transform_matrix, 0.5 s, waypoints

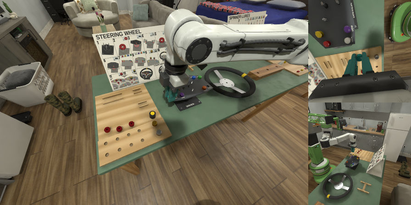R 745 -1 137, 0 0 -100, -100 0 0, 17. Base. Camera 512 166 445, 58 -24 -78, -39 -92 0
matrix: 0.002 -1.000 0.000 0.745 -1.000 -0.002 0.004 -0.001 -0.004 0.000 -1.000 0.137; gripper: 0.017
base: 0.000 0.000 0.000

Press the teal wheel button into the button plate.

matrix: 0.001 -1.000 0.000 0.768 -1.000 -0.001 0.000 -0.203 0.000 0.000 -1.000 0.140; gripper: 0.008
